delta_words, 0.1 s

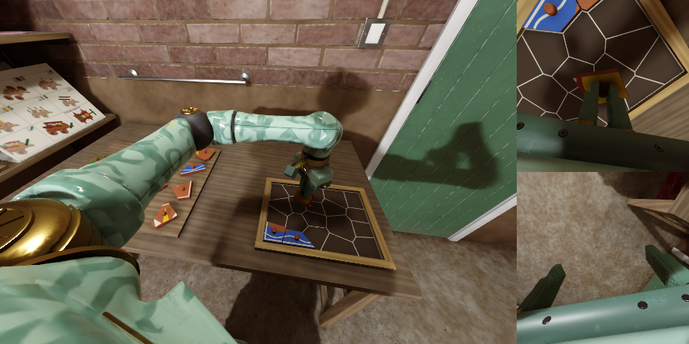R 469 287 -66, 0 100 1, -48 -1 88, 110. L 142 399 348, 0 100 0, -40 0 92, 12. Base. Head 37 42. Camera 1287, 0 67 74, 100 0 0

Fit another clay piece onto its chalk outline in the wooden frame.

R right 0 tipaway 0 L right 31 down 7 ccw 9 close 12 B500500500
